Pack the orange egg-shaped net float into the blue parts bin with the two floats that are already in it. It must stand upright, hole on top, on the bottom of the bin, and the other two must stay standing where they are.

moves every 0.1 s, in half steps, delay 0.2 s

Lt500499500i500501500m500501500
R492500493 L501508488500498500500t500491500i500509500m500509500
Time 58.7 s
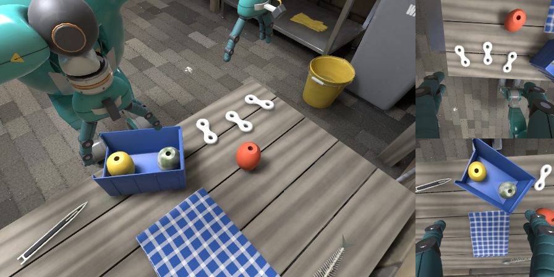C554 R461597321501600500577500564126t500425646i512574647m488574647e392549294 L531596399500600501422501437126t500575645i512426647m488426647e527549472

R478500482 L502518472500492500500t500488500i500512500m500512500
R460500468 L504532454500486500500t500489500i500511500m500511500
R446500457 L506544435500482500500t500492500i500510500m500510500
R437500448 L506552421500480500500t500494500i500504500m500504500
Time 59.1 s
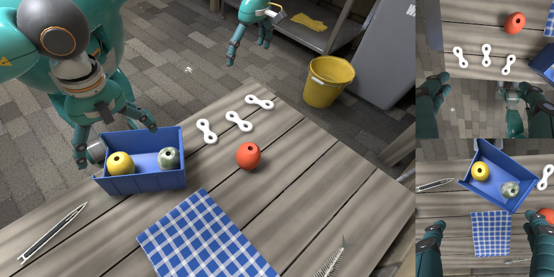C554 R457597318501600500577500563126t500425646i512574647m488574647e387549292 L532599393500600501426500433108t500563646i512438647m488438647e530554466

R430500443 L508556416500480500500t500495500i500504500m500504500
R427500440e415496490 L508560416500480500500t500502500
R427500440e413492495 L507558414499480498500t500493502i500511501m500511501
R431500444 L507560414499478498500t500499500i500500499m500500499
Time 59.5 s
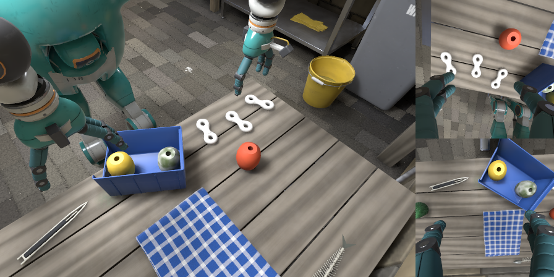C554 R442597305501600500577500564126t500425646i512574647m488574647e369550289 L533612375499600501437500422097t500558646i512443647m488443647e534566448

R438500450 L508562416497478499500t500490500i500507500m500507500
R450500460 L508564425497480499500t500501498i500497499m500497499
R466500472 L505562433499480498500i500497500m500497500
R481500485 L505554451499482498500t500504499
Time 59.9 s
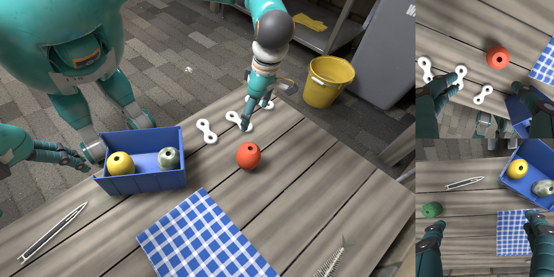C554 R428597294501600500577500564126t500425646i512574647m488574647e354549289 L535626357499600501451500413086t500552646i512449647m488449647e532576431

L504544471497486499500
L503528488497492499500
R500500500 L500510496500496500500
hold
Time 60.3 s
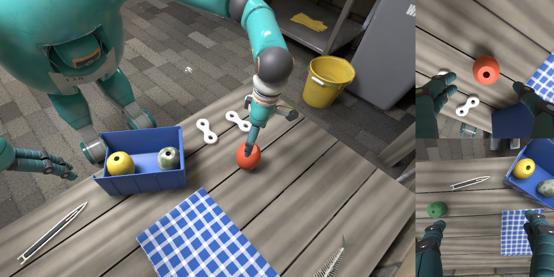C554 R426597292501600500577500564126t500425646i512574647m488574647e351549290 L536635349500600500460500408093t500556645i512445647m488445647e530581424

hold
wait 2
L500516500t500492500i500504500m500504500
L500534500
L498550501t500494500i500504500m500504500
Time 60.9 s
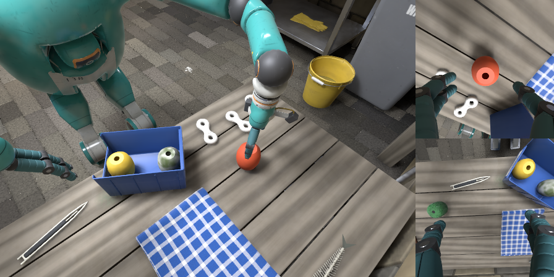C554 R426597292500600500577500564126t500425646i512574647m488574647e351549290 L536635349500600500461500408093t500556645i512445647m488445647e530581423

L498560501499502498500t500499500i500504500m500504500
L500564500i500504500m500504500
L500562500i500504500m500504500
L500548500t500502500i500501500m500501500
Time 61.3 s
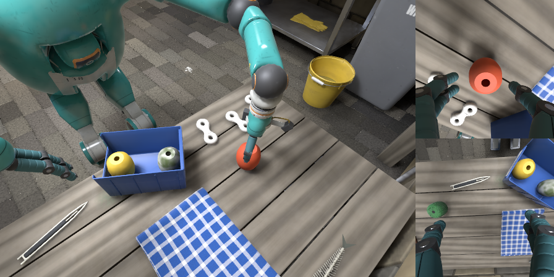C554 R426597292500600500577500564126t500425646i512574647m488574647e351549290 L536647349500600500460500408081t500549645i512450647m488450647e529587423

L500532500t500497500i500503500m500503500
L500516500t500499500i500501500m500501500
Lt500496500i500504500m500504500
Lt500499500i500501500m500501500
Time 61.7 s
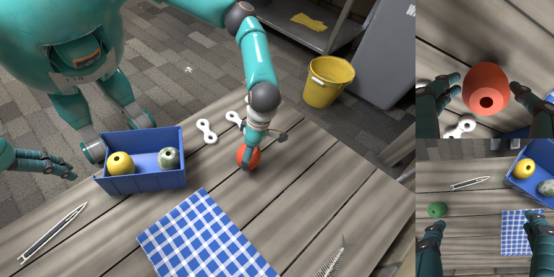C554 R426597292501600500577500564126t500425646i512574647m488574647e351549290 L536656349500600500460500408078t500548645i512453647m488453647e528590423

Lt500496500i500504500m500504500
Li500505500m500505500
Lt500497500
Lt500495500i500505500m500505500
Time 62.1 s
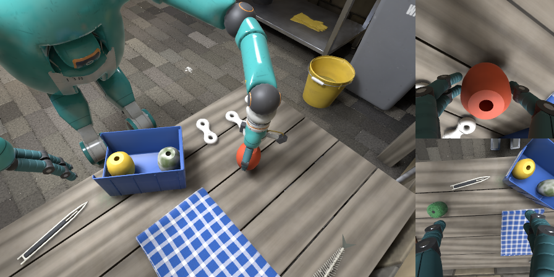C554 R426597292500600500577500564126t500425646i512574647m488574647e351549290 L536657349501600500460500408070t500545645i512457647m488457647e528590423

Lt500501500i500505500m500500499
Lt500499500i500500499
Lt500496500i500502500m500503500
Lt500491499i500504499m500506500
Lt500490499i500507500m500508500
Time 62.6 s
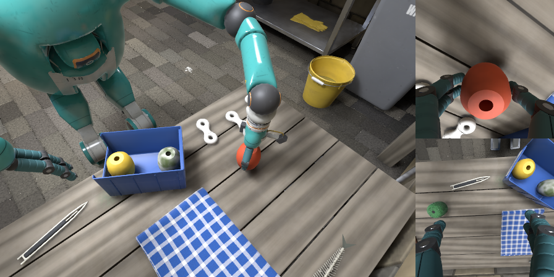C554 R426597292500600500577500564126t500425646i512574647m488574647e351549290 L536657349501600500460500408068t500544646i512460646m488458646e528590423

hold
Lt500490499i500508499m500508499
Li500508499
hold
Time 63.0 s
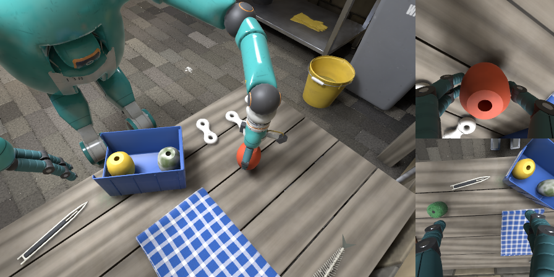C554 R426597292500600500577500564126t500425646i512574647m488574647e351549290 L536657349501600500460500408066t500543645i512461647m488460646e528590423

L500496500
L500480500
L500460500
L497436499
L493416499
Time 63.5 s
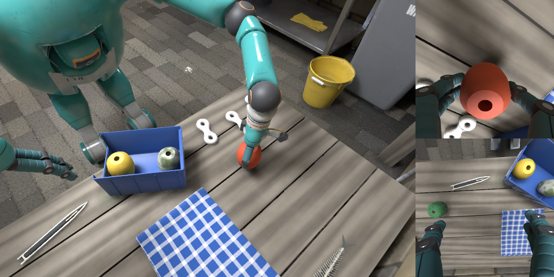C554 R426597292500600500577500564126t500425646i512574647m488574647e351549290 L536652349501600500460500408065t500543645i512461647m488460646e528588424

L482408500
L468408498
L451416495501500502500
L435428494
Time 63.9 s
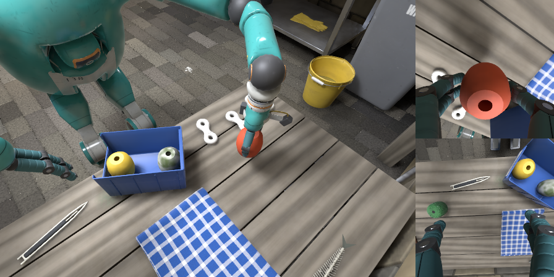C554 R426597292500600500577500564126t500425646i512574647m488574647e351549290 L532633349501600499460500408065t500543645i512461647m488460646e530580424

L419446493
L409462491e495480476
L404480489e493474468
L400492491
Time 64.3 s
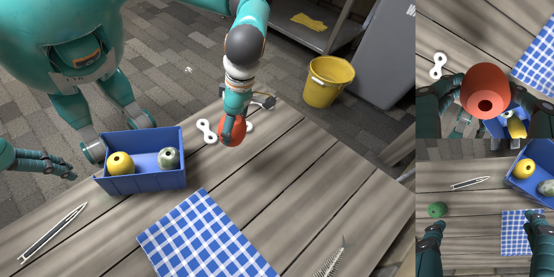C554 R426597292500600500577500564126t500425646i512574647m488574647e351549290 L515620347500600500460500408065t500543645i512461647m488460646e530575419

L400498491
L400500491e483486455
L399500489e478484450
L399500489e471498445
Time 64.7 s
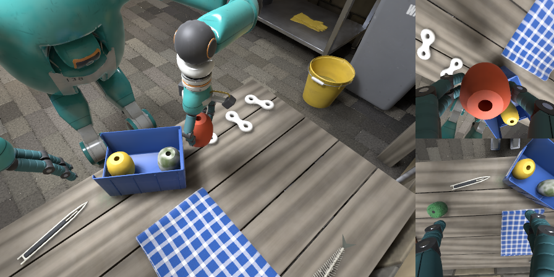C554 R426597292500600500577500564126t500425646i512574647m488574647e351549290 L492619345500600500460500408065t500543645i512461647m488460646e527573410

L400502491
L403504491
L409506491e462502445
L420514490e466488452
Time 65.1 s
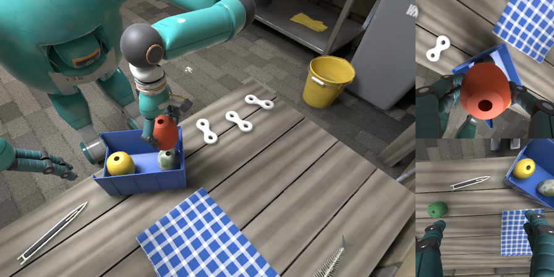C554 R426597292500600500577500564126t500425646i512574647m488574647e351549290 L470620343500600500460500408065t500543645i512461647m488460646e520573398

L446520493e476494469
L470522497501498502500e486504485
L488516499
hold
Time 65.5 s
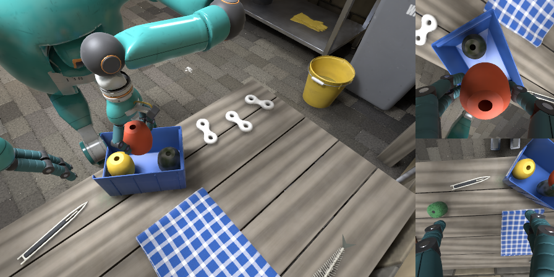C554 R426597292501600500577500564126t500425646i512574647m488574647e351549290 L457624341500600500461500408065t500543645i512461647m488460646e514573390

hold
hold
hold
L500520500
L500542500499500498500
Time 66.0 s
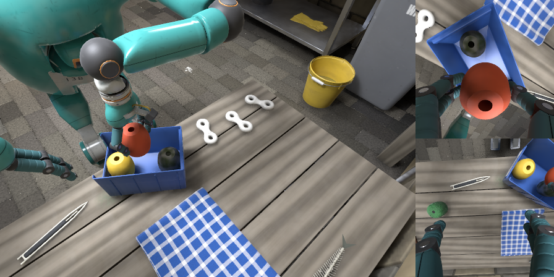C554 R426597292500600500577500564126t500425646i512574647m488574647e351549290 L457624341499600500461500408065t500543645i512461647m488460646e514573390

L501562502
L501574502
L500572500500502500500
L500562500
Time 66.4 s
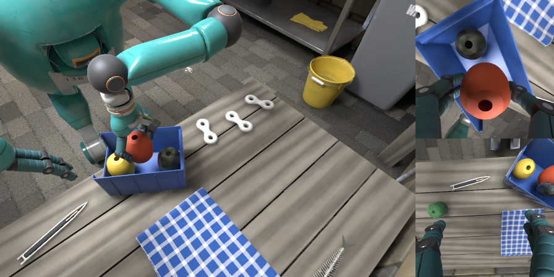C554 R426597292500600500577500564126t500425646i512574647m488574647e351549290 L457637342500600500461500408065t500543645i512461647m488460646e513580391

L500550500
L500540500
L500530500
L500526500
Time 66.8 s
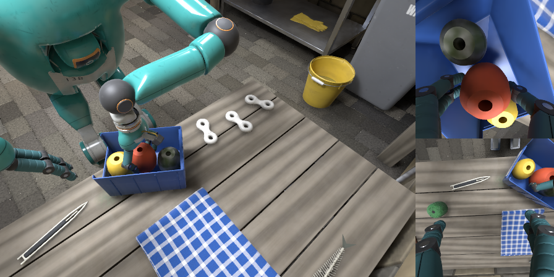C554 R426597292500600500577500564126t500425646i512574647m488574647e351549290 L457649342500600500460500408065t500543645i512461647m488460646e512586392

L500524500
L500522500
L500518500
L500514500
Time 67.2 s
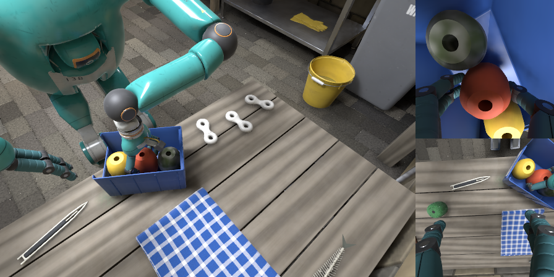C554 R426597292500600500577500564126t500425646i512574647m488574647e351549290 L457654342500600500460500408065t500543645i512461647m488460646e511589392

L500508500
hold
hold
L500500500
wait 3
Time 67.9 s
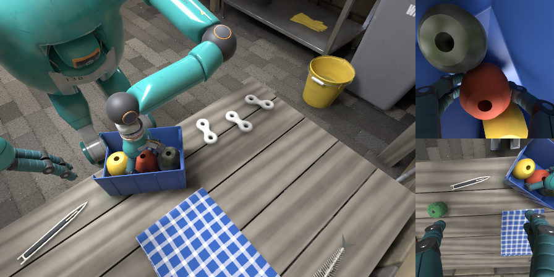C554 R426597292500600500577500564126t500425646i512574647m488574647e351549290 L457656342500600500460500408069t500545645i512459647m488458646e511590393

L500500500
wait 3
Lt500493500i500505500m500506500
Lt500498500i500502500m500502500
Lt500501500i500499500m500499500
Lt500502500i500498500m500498500
Lt500503500i500496500m500496500
Lt500504500i500496500m500496500
Lt500503500i500495500
Lt500501500i500497500m500498500
L500496500
L500480500
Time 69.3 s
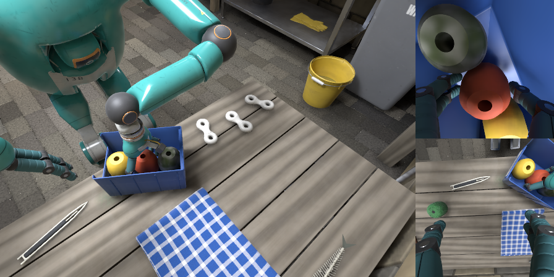C554 R426597292500600500577500564126t500425646i512574647m488574647e351549290 L457656342500600500460500408076t500548645i512454647m488454646e511590393

L500458500
L498432501
L500414500t500503500i500496500m500496500
L500404500
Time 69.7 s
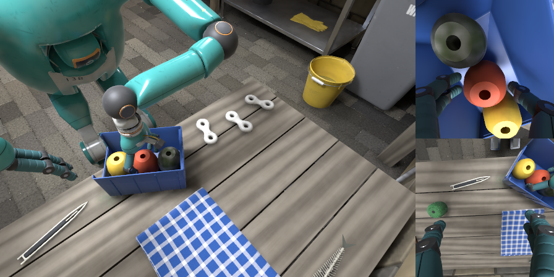C554 R426597292500600500577500564126t500425646i512574647m488574647e351549290 L457647342500600500460500408076t500548645i512454647m488454646e512585392

L500402500t500503500
L498404501500500500500
L499412503
L500434500
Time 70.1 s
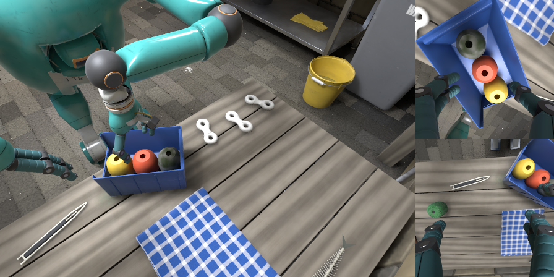C554 R426597292500600500577500564126t500425646i512574647m488574647e351549290 L457625342500600499460500408083t500551645i512451647m488450646e514574390

L500458500
L500480500
hold
hold
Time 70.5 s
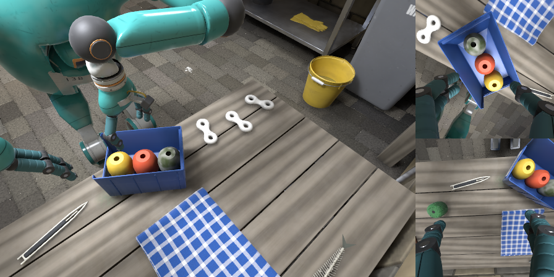C554 R426597292500600500577500564126t500425646i512574647m488574647e351549290 L457615342500600500460500408083t500551645i512450647m488450646e513569389

hold
hold
hold
hold
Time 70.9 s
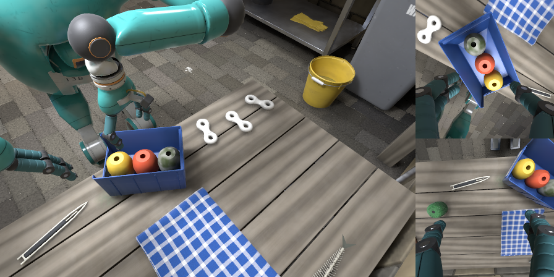C554 R426597292500600500577500564126t500425646i512574647m488574647e351549290 L457615342500600500460500408083t500551645i512450647m488450646e513569389

hold
hold
hold
hold
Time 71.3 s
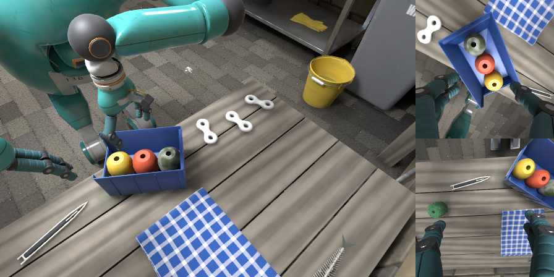C554 R426597292500600500577500564126t500425646i512574647m488574647e351549290 L457615342500600500460500408083t500551645i512450647m488450646e513569389

done
